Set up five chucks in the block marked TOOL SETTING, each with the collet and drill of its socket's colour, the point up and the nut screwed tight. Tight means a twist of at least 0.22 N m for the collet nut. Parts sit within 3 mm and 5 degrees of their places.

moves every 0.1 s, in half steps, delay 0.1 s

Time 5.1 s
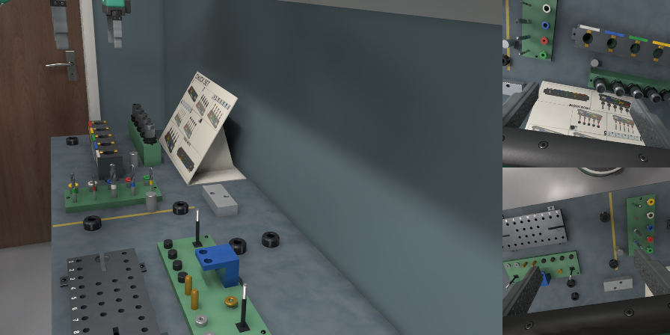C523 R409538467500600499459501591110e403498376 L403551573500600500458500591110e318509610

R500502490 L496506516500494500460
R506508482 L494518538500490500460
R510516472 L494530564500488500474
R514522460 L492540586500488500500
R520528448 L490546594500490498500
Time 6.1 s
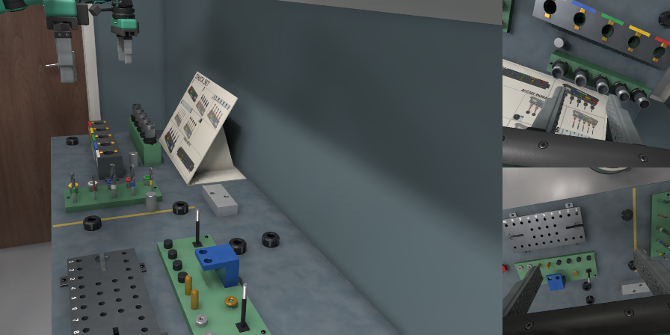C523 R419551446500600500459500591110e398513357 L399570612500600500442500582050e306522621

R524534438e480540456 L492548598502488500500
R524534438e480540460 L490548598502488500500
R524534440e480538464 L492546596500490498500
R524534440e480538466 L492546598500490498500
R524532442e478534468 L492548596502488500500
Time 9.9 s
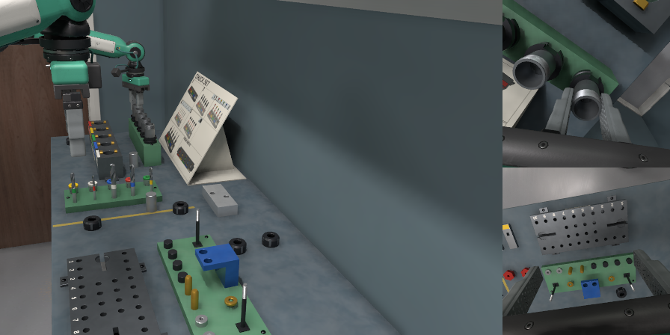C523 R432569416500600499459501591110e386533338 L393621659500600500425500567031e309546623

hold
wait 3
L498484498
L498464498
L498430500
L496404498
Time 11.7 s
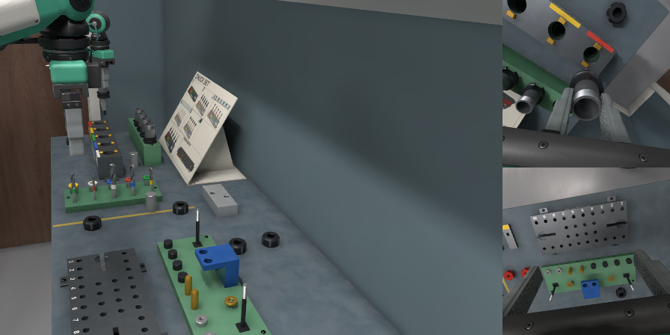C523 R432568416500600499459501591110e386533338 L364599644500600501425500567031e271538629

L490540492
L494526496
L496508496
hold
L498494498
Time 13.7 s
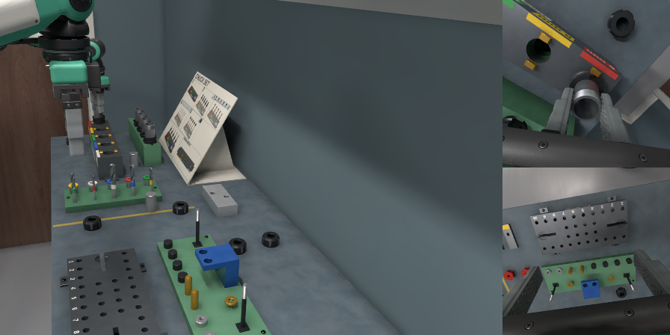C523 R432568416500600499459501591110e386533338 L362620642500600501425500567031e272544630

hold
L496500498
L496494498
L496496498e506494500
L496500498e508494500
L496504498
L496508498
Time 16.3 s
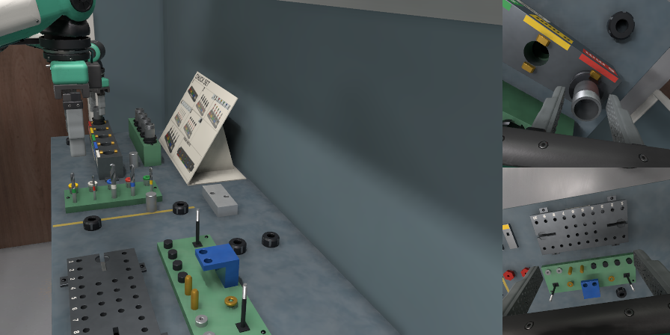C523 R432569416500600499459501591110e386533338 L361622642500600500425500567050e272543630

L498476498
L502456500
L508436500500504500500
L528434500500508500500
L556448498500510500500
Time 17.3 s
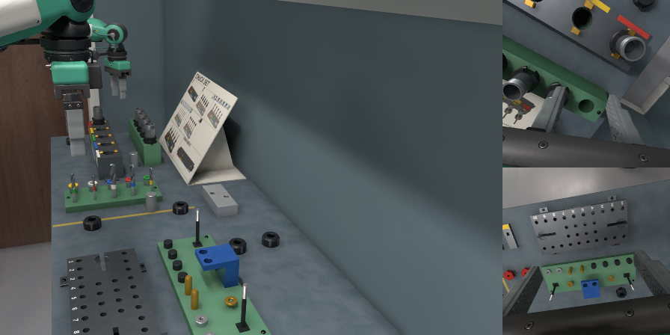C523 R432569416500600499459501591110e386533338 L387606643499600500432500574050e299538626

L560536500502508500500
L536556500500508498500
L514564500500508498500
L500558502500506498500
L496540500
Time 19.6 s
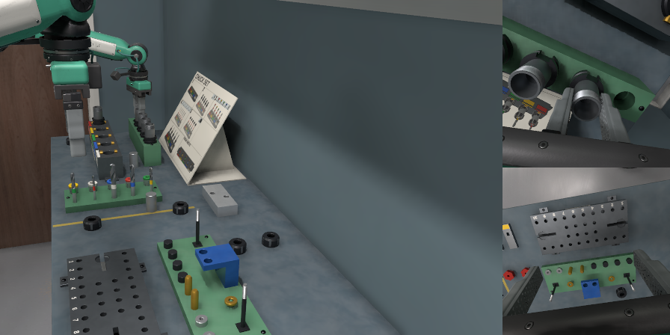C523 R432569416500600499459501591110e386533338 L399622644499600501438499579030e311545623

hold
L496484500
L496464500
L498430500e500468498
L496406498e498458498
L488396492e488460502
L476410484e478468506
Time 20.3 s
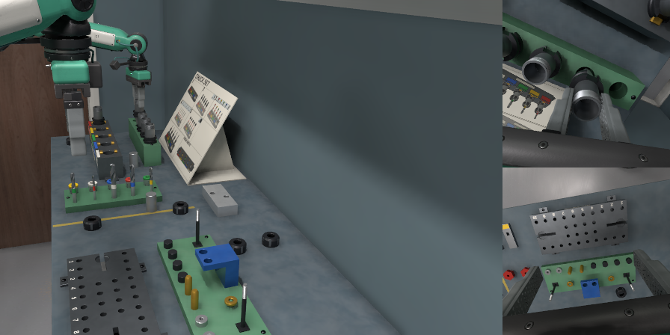C523 R432569416500600499459501591110e386533337 L399608644499600501438499579030e308538623

L454438470e452470512
L430466456
L410482448
L406488444
L414500446
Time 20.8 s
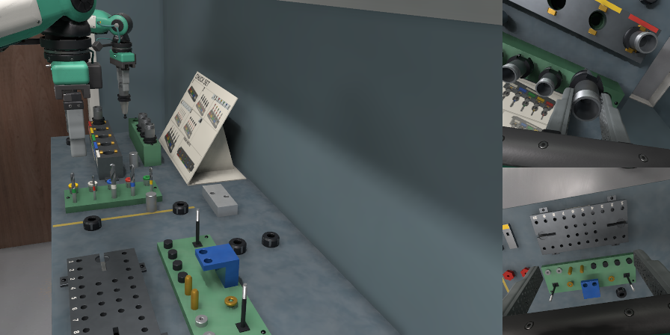C523 R432568416500600499459501591110e386533338 L383597634500600501438499579030e288534628

L428512452
L450540466
L470566480e482520504
L488572492e500516502
L496562496e512512500
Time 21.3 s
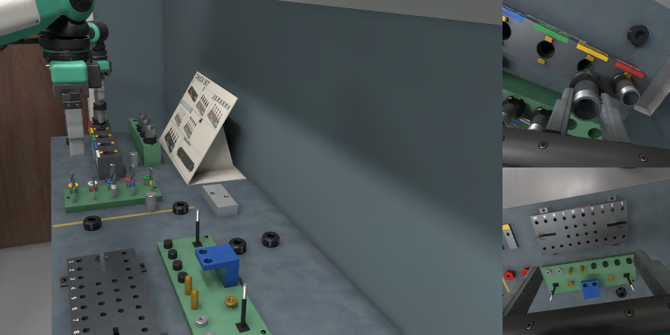C523 R432568416500600499459501591110e386533338 L370605625500600500438499579030e278538629

L498542498
L498522496
L498506496
hold
hold
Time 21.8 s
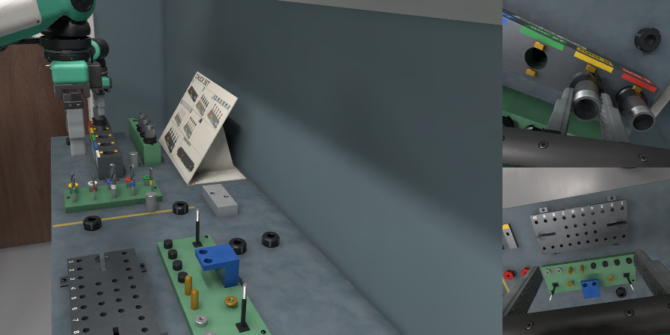C523 R432568416500600499459501591110e386533338 L369617624499600500438500579030e279541629

hold
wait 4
L500502496
L500508496
L498512496
L498510498
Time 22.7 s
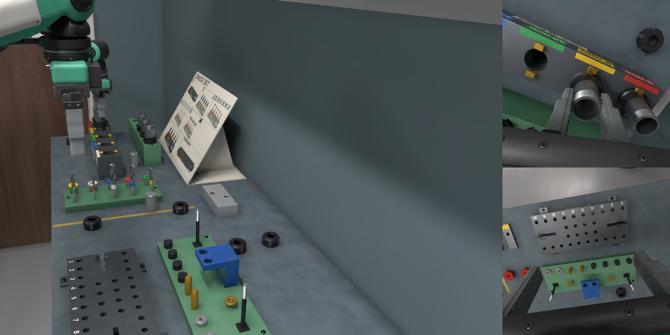C523 R432569416500600499459501591110e386533338 L370619624499600500438499579030e279541629

L498508498
L498504498
L498502498
L498500498
hold
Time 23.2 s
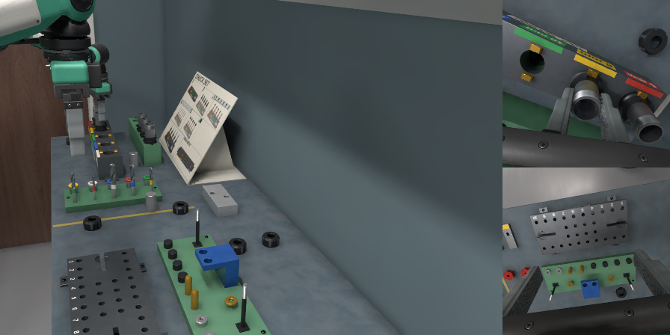C523 R432569416500600499459501591110e386533338 L370622624499600500438499579030e280542629

hold
L498498498500500500520
hold
hold
hold
hold
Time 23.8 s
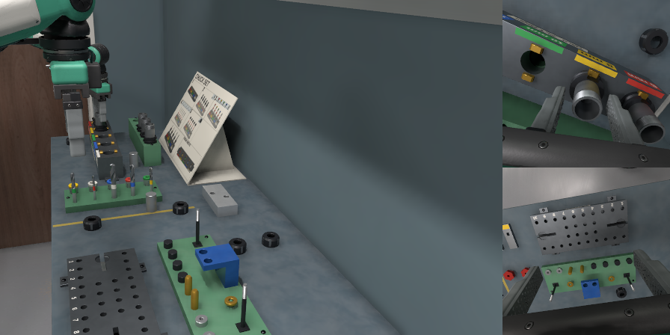C523 R432569416500600499459501591110e386533338 L370622624499600500438499579050e280542629

hold
L496494498
L496484498
L498468500
L506446500500502498500
L516432502500506498500
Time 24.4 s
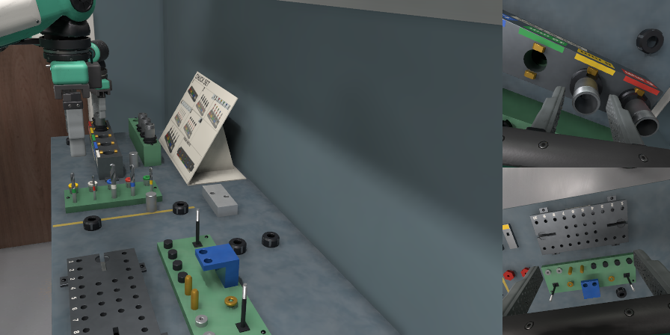C523 R432569416500600499459501591110e386533338 L370617624499600500438499579050e279541629

L540440504500506500500
L566458506500506502500e572480490
L590478510500506502500e596480482
L604488512500506500500
L602494512500506498500
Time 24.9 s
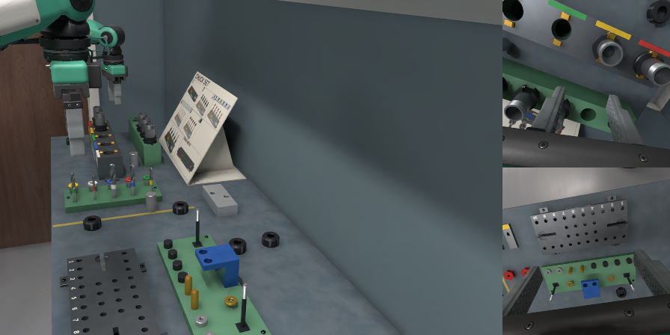C523 R432569416500600499459501591110e386533338 L389606627499600500443499582050e297536626

L594500510500506498500
L568524508500506498500
L544548506502506498500
L520562506502506498500
L506562502500506500500
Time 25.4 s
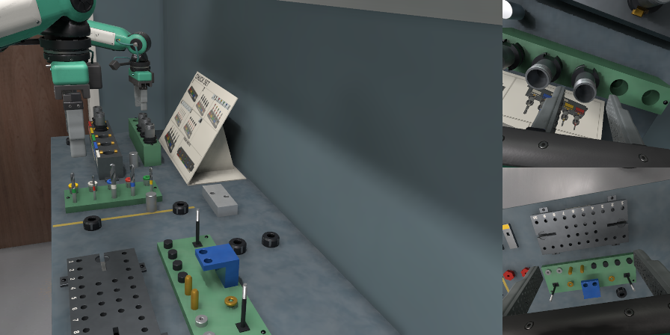C523 R432569416500600499459501591110e386533338 L406614629500600500448500585050e314541621

L498548502500504500500
L496530500
L496512498
hold
L498498500
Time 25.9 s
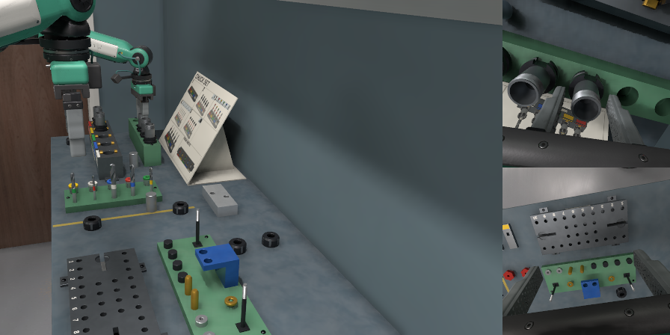C523 R432569416500600499459501591110e386533338 L406622629499600500450499586050e315545620

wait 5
L496498502
hold
hold
hold
L498498498500500500460
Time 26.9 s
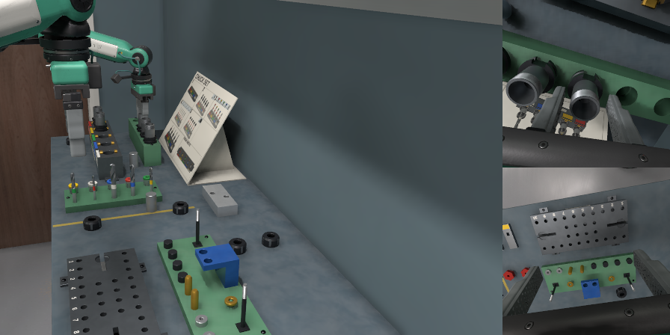C523 R432569416500600499459501591110e386533338 L406622629499600500450499586050e315545621

L498498498500500500460
L498498500500500500462
hold
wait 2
L498484500
L498464500e500482498
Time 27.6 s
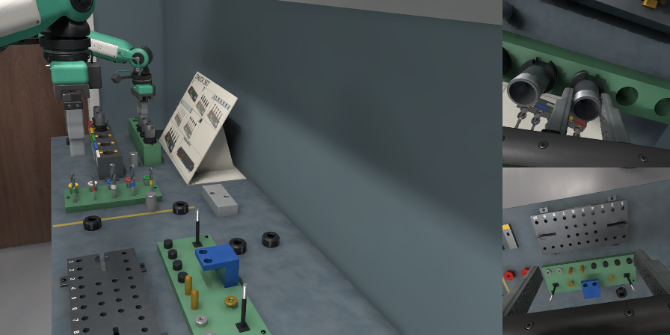C523 R432569416500600499459501591110e386533338 L406622629499600500450499586031e315545620

L498430500e498464498
L494402498
L488396490
L476410482
L456442466
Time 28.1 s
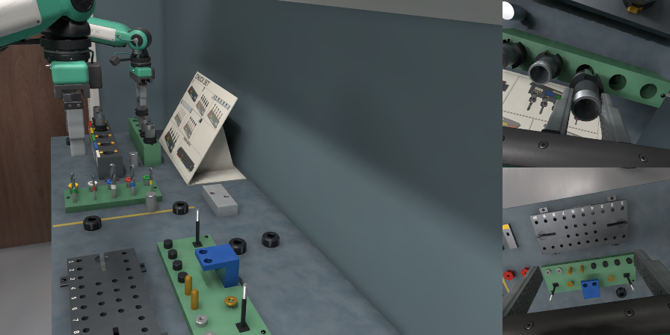C523 R432569416500600499459501591110e386533337 L405605629499600500449499586031e312537621

L436468450500500498500
L420484438
L412490432e430494520
L418498436e442496514
L428512442e456504510
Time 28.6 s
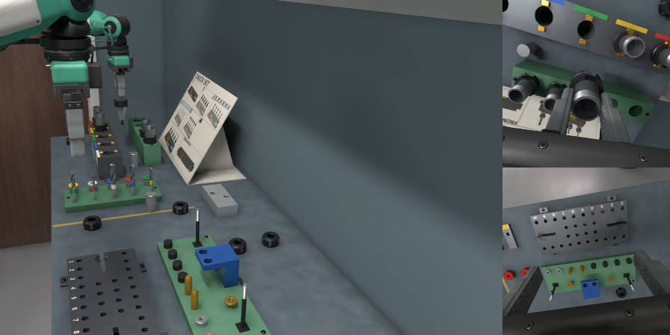C523 R432568416500600499459501591110e386533338 L386597614500600500449500586031e292533627

L452540460e472516508
L474564478e494522504
L486572490e506526502
L494562496e512522500
L498544498e510516500
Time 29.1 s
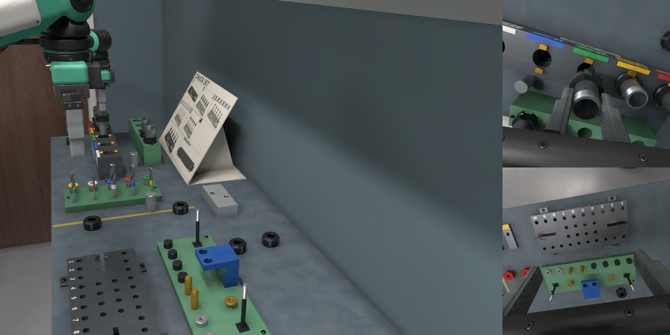C523 R432569416500600499459501591110e386533338 L378611606500600500450500586031e289538628

L498524498e508512500
L496508498e510502498
hold
hold
hold
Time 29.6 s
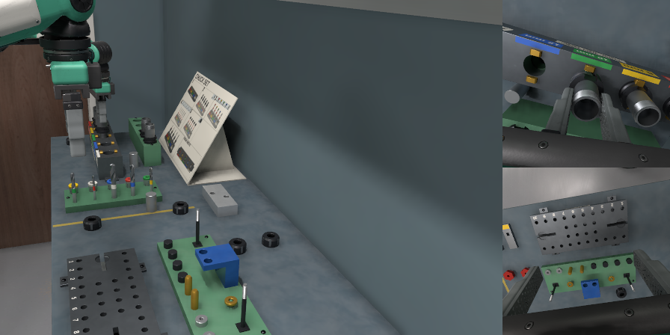C523 R432569416500600499459501591110e386533338 L378617606500600500450500586031e290539628

L498500498
L498506498
L498510498
L498508500
L498506500
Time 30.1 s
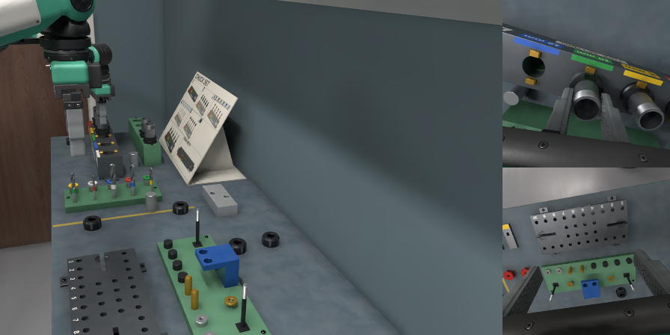C523 R432569416500600499459501591110e386533338 L378619606500600500450500586031e290540628

L498506498
L498504498
hold
L498496498
hold
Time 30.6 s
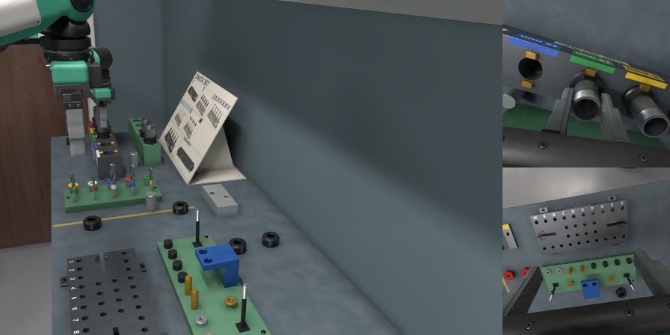C523 R432569416500600499459501591110e386533338 L378622606500600500450500586031e291541628

hold
hold
L498498500500500500519
hold
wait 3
L496496500
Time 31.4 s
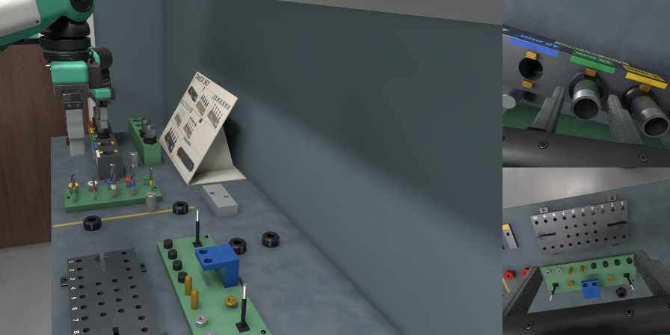C523 R432569416500600499459501591110e386533338 L378622606500600500450500586050e291541628

L496488498
L498478498
L502460500500502500500
L506438504500504500500
L524434508500504500500
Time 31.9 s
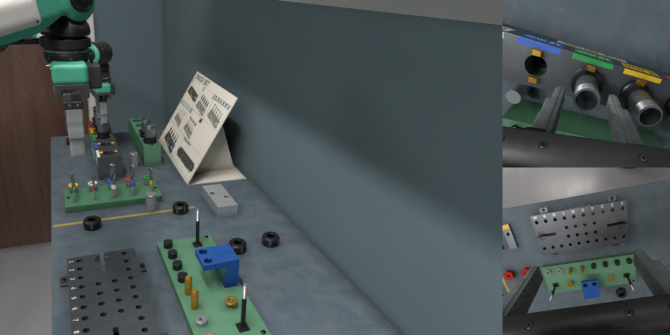C523 R432569416500600499459501591110e386533338 L378616606500600500450500587050e290539628

L550448512500504500500
L576468516500506500500e574484480
L594484520500506500500e586490474
L598492522502506500500e592496468
L594498522
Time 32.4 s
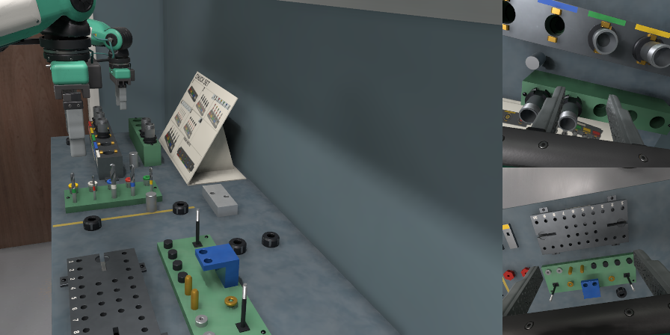C523 R432569416500600499459501591110e386533338 L396606610499600500455500589050e303535625

L576512518500504498500
L552538514500506498500
L530558510
L512566504502504500500
L500554502500504500500
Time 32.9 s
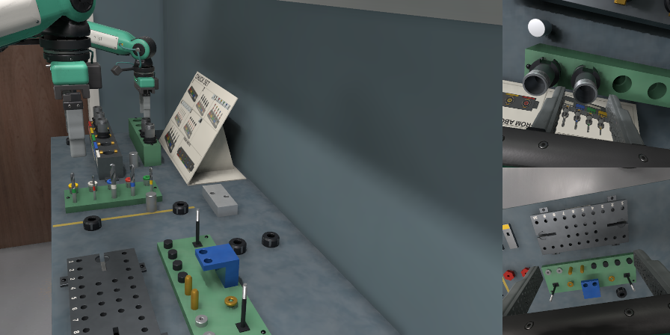C523 R432569416500600499459501591110e386533338 L412614615499600500458500591050e320540618

L498538500
L496518500
hold
L498500500
hold
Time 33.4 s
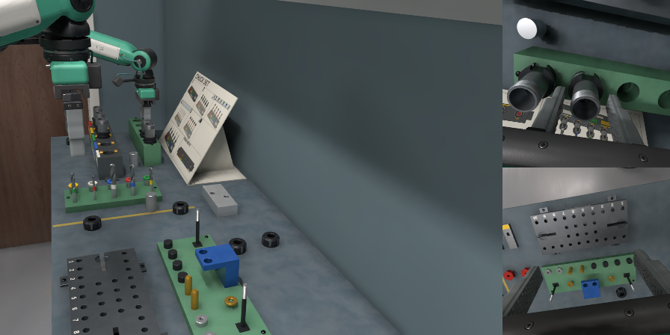C523 R432569416500600499459501591110e386533337 L412621615499600500460500592050e321544617

hold
L496498500500500498460
L496498500500500498460
L498498500500500500460
L498498500500500500469
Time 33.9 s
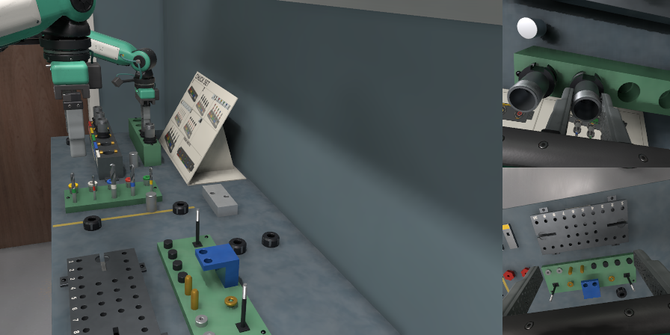C523 R432569416500600499459501591110e386533338 L412622615500600500460500592031e321544617

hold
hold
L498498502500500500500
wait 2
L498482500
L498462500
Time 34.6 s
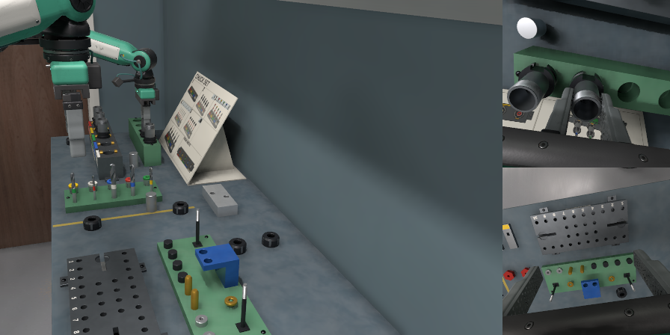C523 R432569416500600499459501591110e386533338 L412622615500600500460500592031e321544617

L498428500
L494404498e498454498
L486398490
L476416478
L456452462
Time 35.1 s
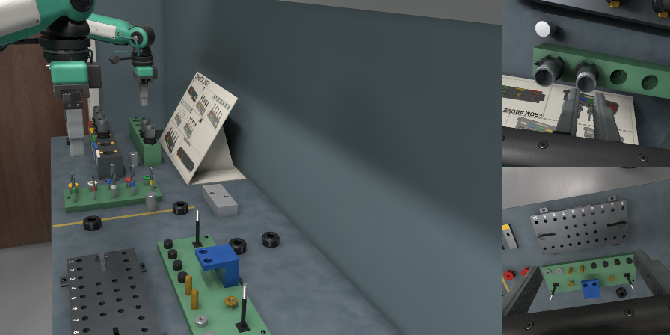C523 R432569415500600499459501591110e386533337 L411602613500600501460499591006e318535618

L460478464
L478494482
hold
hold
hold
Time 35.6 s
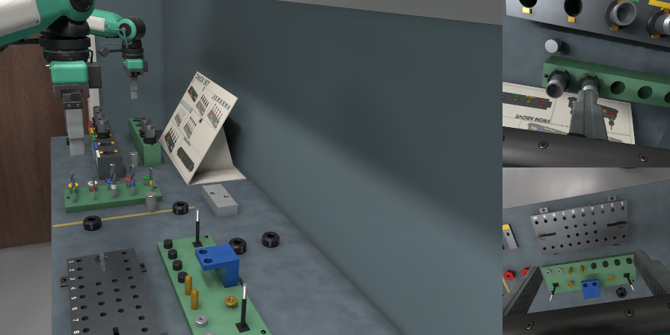C523 R432569416500600499459501591110e386533338 L405598608500600500460500591000e313532620

hold
L500504504500500500540
L506514508500500500540
L516530516500500500540
L524544524500500500531
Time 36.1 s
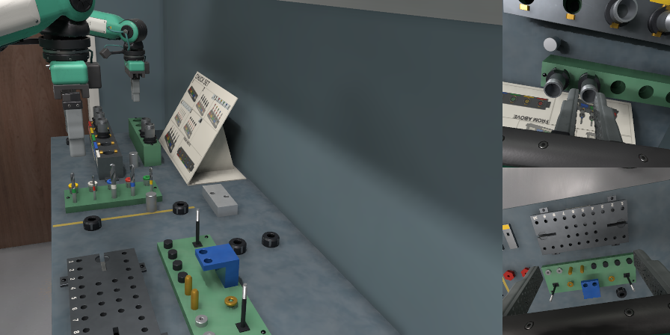C523 R432569416500600499459501591110e386533338 L406600609500600500460500591030e314533620

L526556526
L524562522
L514558514
L504550506
L498540500
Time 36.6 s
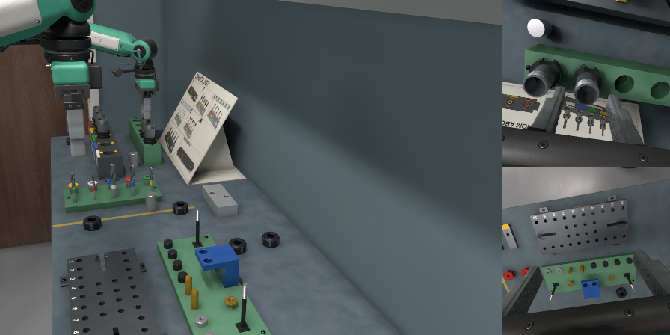C523 R432569416500600499459501591110e386533338 L412615614499600500460500591050e321540618

L496532500
L498522500
L498514500
hold
hold
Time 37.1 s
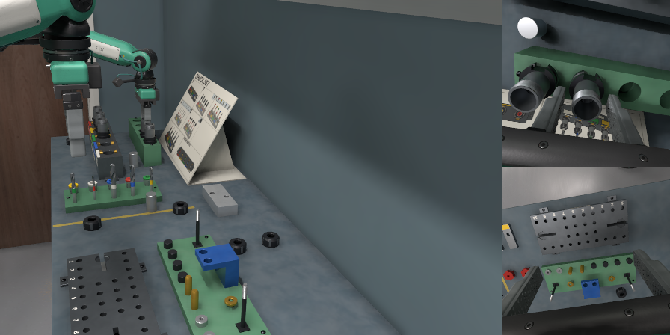C523 R432569416500600499459501591110e386533338 L412622614499600500460499592050e322544617

hold
hold
L498498500500500498460
L498498500500500500460
L496498500500500500460
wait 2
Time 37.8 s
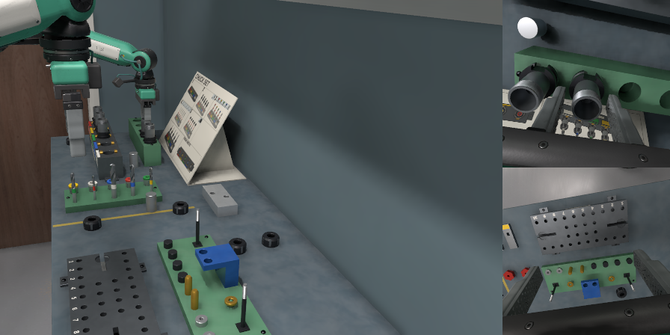C523 R432569416500600499459501591110e386533338 L412622614500600500460500592050e321544617

L498498500500500500460
L498498500500500500469
hold
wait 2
L498484500
L498464500
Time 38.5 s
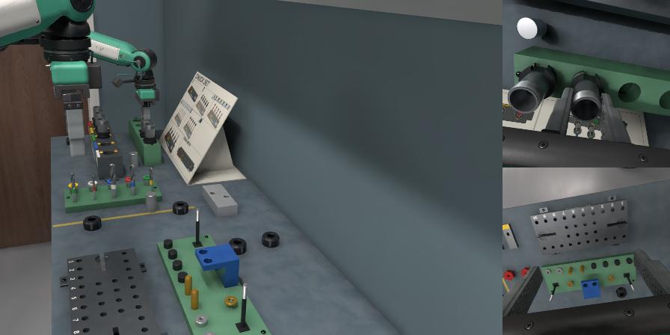C523 R432569416500600499459501591110e386533338 L412622614500600501460499592031e321544617

L498428500e500464498
L494400498
L488396490500498498500
L476414478
L456444460500498500500
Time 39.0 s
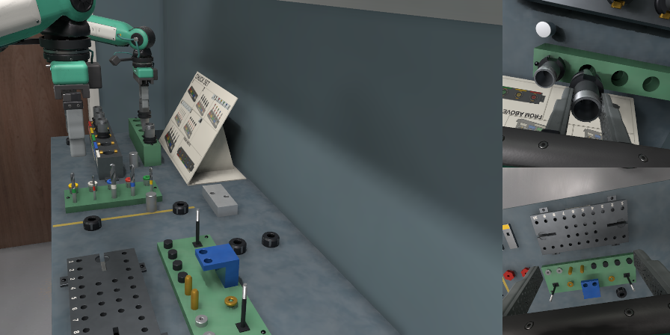C523 R432569416500600499459501591110e386533337 L411603613500600500459500591031e319536618

L438468442
L424484430
L420490424500498500500e456488516
L422500426e462488512
L432512436
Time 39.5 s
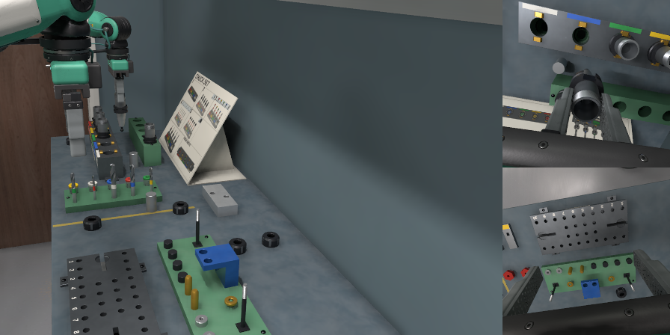C523 R432569416500600499459501591110e386533337 L394597596500600501458500591031e307531623

L452538456
L474562476500498500500
L488572488
L494564496
L496546498
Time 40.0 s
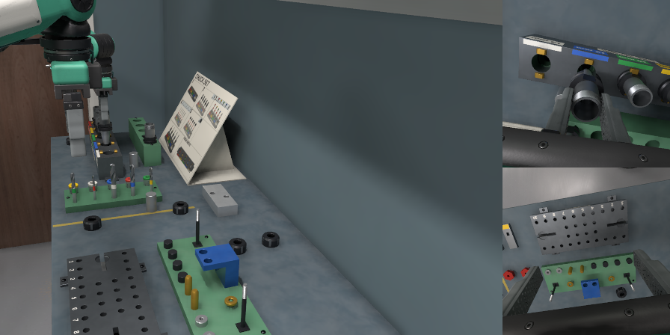C523 R432569416500600499459501591110e386533338 L386613587500600501457500590031e303537625

L496526498
L498508498500498500500
hold
hold
hold
L496504500
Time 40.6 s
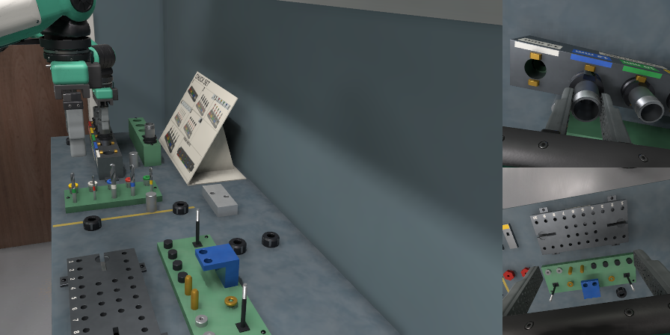C523 R432569416500600499459501591110e386533338 L386617587500600500456500590031e304539625

L494512500
L494514500e506502498
L498508500e506498498
L500506500
L498506500
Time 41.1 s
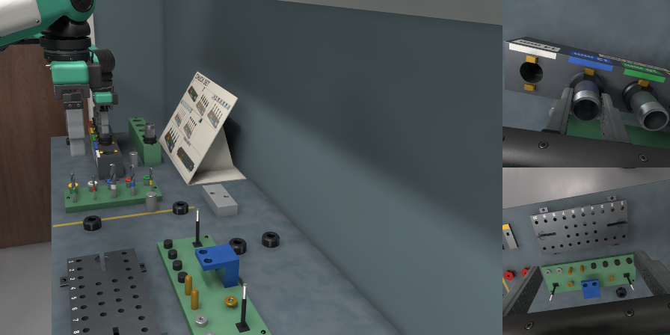C523 R432569416500600499459501591110e386533338 L386621587500600500456500590031e304539624

L498504500
L498500500
hold
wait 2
L496500500500500500519
hold
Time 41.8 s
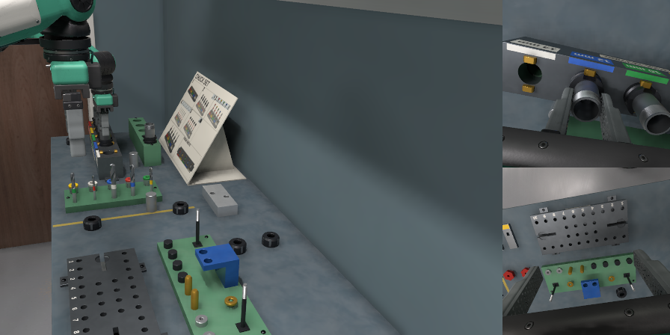C523 R432569416500600499459501591110e386533338 L386622587500600500456500590031e304540624

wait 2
L498498500
hold
L498490500
L498478500
L500458502
